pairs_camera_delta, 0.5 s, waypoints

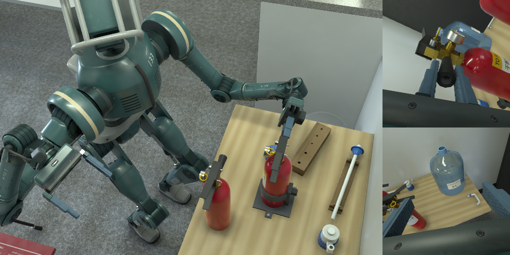R -236 155 958, 80 60 1, -53 72 -45, 110. L 290 30 1255, -31 77 -55, -11 55 83, 24. Base. Camera 1321, -9 -60 -80

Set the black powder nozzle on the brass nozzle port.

R: position x=-1 y=+0 z=+0 | L: position x=+0 y=-5 z=+1 rotation rx=-7.3 ry=+18.9 rz=-12.9 grip=-24 | base forward=+0 left=+0 turn_left=+0.0
